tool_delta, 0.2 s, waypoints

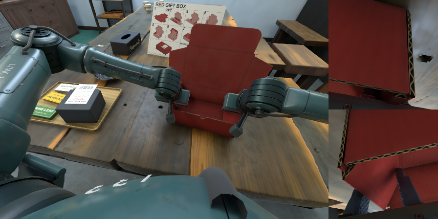R 252 359 334, 19 81 55, -95 0 32, 38. L 45 388 404, 17 84 51, -95 0 31, 10. Base. Head 18 47. Camera 412, 0 73 69, 100 0 0

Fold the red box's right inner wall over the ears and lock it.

R503498507500501500494 L509502518500496500499 B499500500
